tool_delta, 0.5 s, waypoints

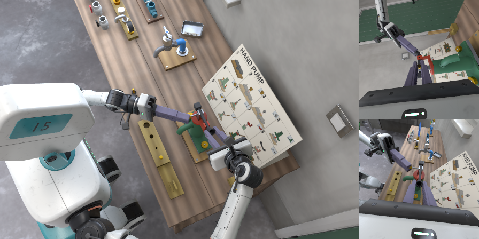R 120 1106 391, -31 64 70, 92 0 40, 22. L 34 1123 448, 96 0 -28, 0 100 0, 12. Base. Camera 1375, 1 93 37, 100 -1 0

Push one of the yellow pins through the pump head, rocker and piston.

R500502500500500500490 L488501512500500500488 B500500500
